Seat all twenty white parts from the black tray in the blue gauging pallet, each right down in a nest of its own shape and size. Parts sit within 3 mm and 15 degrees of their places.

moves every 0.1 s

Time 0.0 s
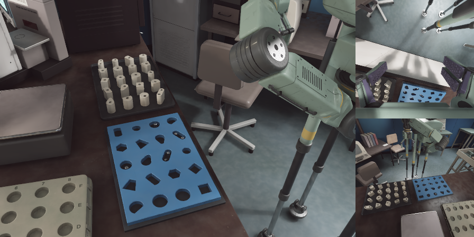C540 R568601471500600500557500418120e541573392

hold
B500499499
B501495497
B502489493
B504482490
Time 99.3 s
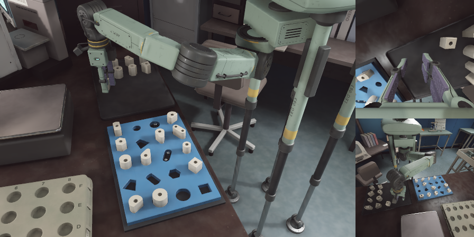C540 R436640471501600500508500600036e507590416

R482500553500497501500
R485502546501497500500
R489506535
R493509521500499500500
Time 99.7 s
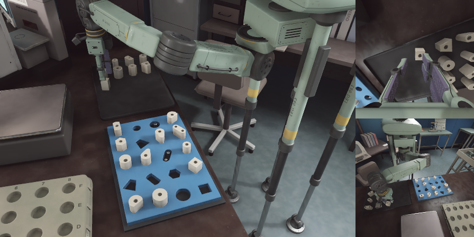C540 R430641490501600500504500600036e496590429

R496510510
R499508504
hold
R500501499
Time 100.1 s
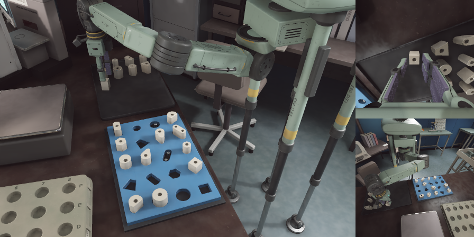C540 R429644493501600500504500600036e494591431

hold
hold
R500507500
R500514500
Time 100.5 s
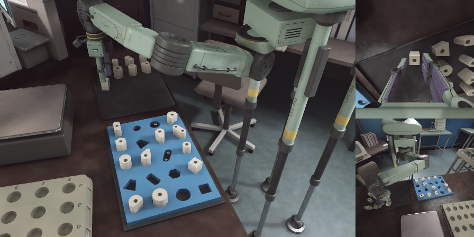C540 R429645493500600500504500600036e494592430

R500517500
R500514500500500500483
R500509500
R500506500
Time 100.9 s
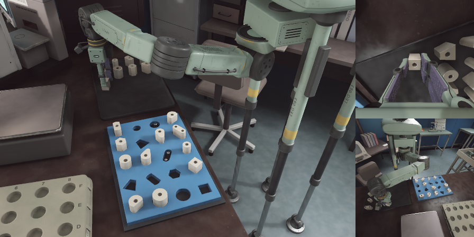C540 R429650493500600500504500600027e493594430

hold
hold
R500490500
R501477499
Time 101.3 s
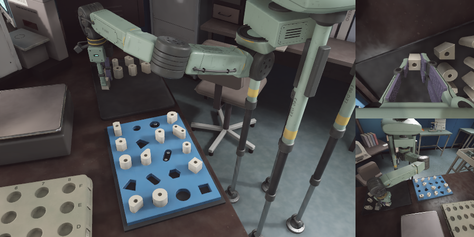C540 R429648493500600500504500600026e493594430

R504465495500500501490
R509464488
R517476476500498500500e519492481
R524490466500497499500
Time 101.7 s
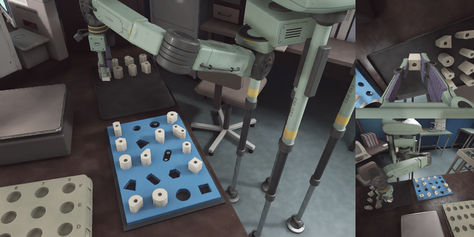C540 R434636486499600500502500600026e499588427

R530499458500496499500
R532500454500496499500
R534500451500496499500
R534500452500497499500
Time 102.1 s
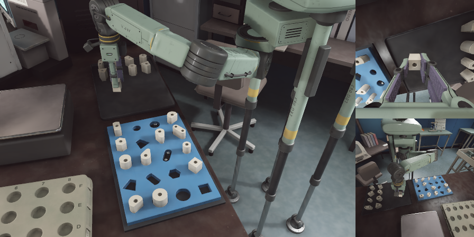C540 R447636467500600500497500600026e514588412

R535500452500496499500
R535500452500496499500
R534500452500496499500
R534500451500496500500
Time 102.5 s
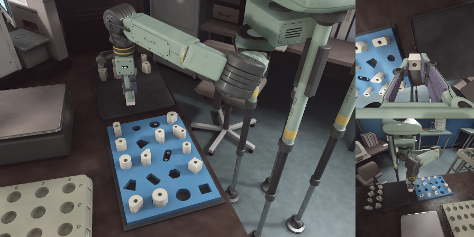C540 R461636447500600500491500600026e534590400

R534500452500496500500
R535501452500496499500
R534501453500497499500
R534500451500497499500
